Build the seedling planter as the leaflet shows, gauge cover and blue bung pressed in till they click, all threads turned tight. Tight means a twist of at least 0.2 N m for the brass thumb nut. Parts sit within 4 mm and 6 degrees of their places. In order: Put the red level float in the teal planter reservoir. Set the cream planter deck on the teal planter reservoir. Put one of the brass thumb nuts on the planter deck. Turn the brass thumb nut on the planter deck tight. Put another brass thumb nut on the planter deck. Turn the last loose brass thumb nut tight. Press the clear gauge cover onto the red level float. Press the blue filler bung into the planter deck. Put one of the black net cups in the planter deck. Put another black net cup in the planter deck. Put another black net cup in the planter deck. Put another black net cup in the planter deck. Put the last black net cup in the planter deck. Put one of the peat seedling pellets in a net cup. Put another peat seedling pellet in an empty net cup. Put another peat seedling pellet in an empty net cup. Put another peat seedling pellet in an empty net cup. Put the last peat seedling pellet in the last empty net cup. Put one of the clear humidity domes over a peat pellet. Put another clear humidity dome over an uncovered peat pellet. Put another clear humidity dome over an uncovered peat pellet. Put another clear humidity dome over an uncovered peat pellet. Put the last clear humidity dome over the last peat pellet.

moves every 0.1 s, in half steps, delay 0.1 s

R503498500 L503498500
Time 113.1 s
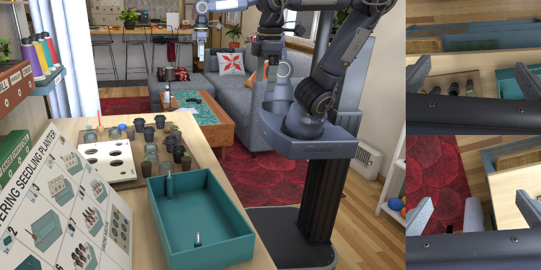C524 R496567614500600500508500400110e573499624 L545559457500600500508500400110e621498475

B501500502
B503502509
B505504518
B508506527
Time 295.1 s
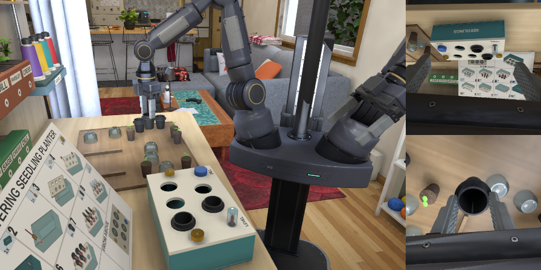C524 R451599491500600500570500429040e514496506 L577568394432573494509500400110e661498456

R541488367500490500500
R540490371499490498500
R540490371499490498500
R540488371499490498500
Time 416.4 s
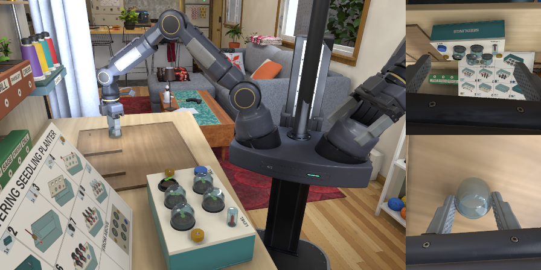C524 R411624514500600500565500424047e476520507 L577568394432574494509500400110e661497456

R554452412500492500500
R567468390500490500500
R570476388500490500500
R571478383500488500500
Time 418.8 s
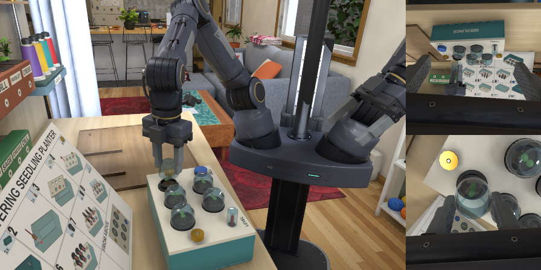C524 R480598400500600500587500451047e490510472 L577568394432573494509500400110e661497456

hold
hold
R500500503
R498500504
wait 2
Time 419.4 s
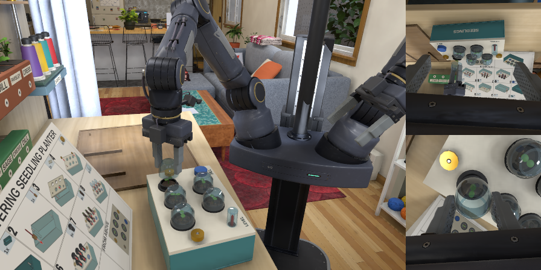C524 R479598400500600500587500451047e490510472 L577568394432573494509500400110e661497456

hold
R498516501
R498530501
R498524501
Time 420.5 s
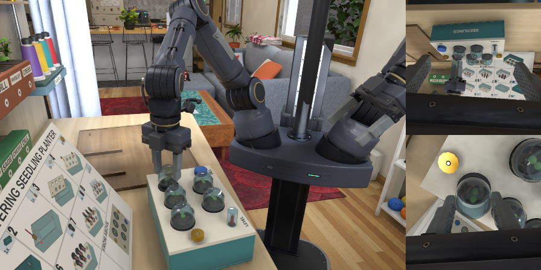C524 R479603400500600500587500451047e489511471 L577568394432573494509500400110e661497456

R501508502
R501508502
R501508502
R501508502
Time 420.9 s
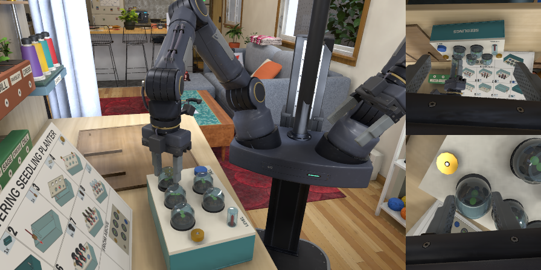C524 R479605400500600500587500451047e488512470 L577568394432573494509500400110e661497456

R501508502
R501508502
R501506502
hold
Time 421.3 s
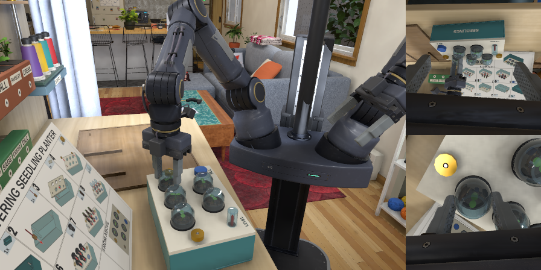C524 R479606400500600500587500451047e488512470 L577568394432573494509500400110e661497456

R501498502
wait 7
R503498503500500500497
R503498503500500500513
hold
hold
hold
hold
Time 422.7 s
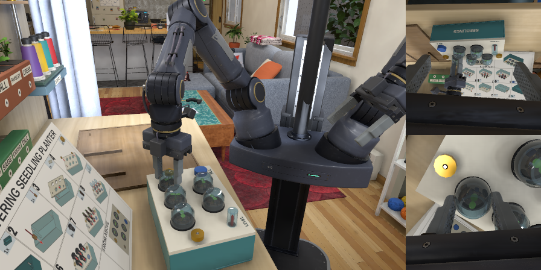C524 R479606400500600500587500451051e488512470 L577568394432573494509500400110e661497456

hold
R501494502
R501466502
R505434503
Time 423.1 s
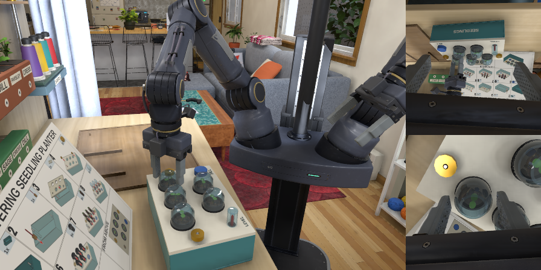C524 R479604400500600500587500451060e489512471 L577568393432573494509500400110e661497456

R519410507500496500500
R536402514500494500540
R555406521500492500540
R569416531501488502540
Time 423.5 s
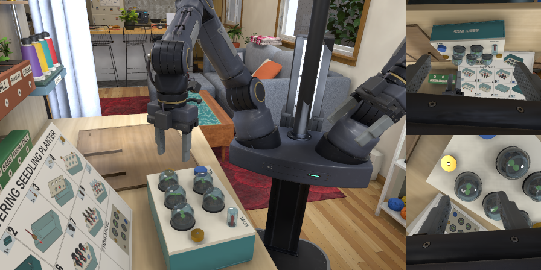C524 R486585402500600499589500454060e495505478 L577568394432573494509500400110e661497456

R578422533503486500540
R577424531502488499540
R566434528500490500537
R552446524500492500500
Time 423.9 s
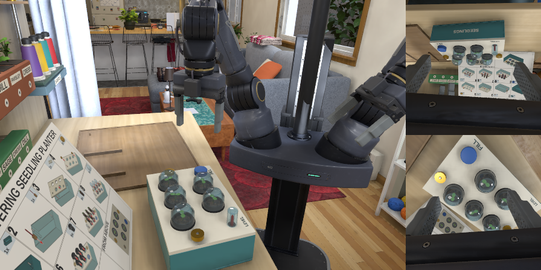C524 R501570409499600500592501462102e501500487 L577568394432573494509500400110e661497456

R531470515
R512490505502498499500
hold
R498500501
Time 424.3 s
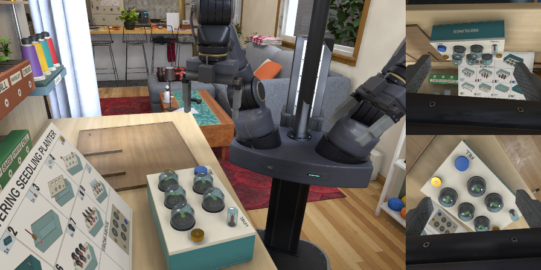C524 R505566410500600501593500464110e503500488 L577568393432573494509500400110e661497456

hold
hold
hold
hold
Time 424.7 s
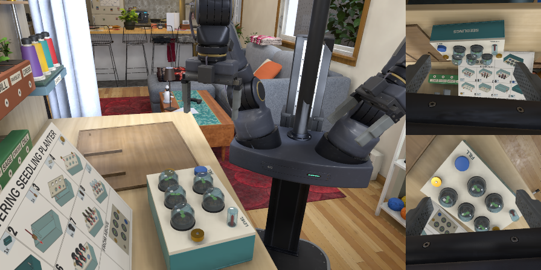C524 R504566410500600501593500464110e502500488 L577568394432573494509500400110e661497456

hold
hold
hold
hold
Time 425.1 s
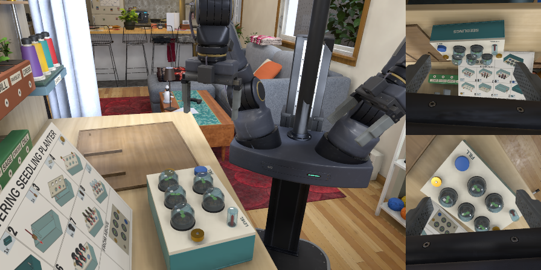C524 R504566410500600501593500464110e502500488 L577568394432573494509500400110e661497456

done
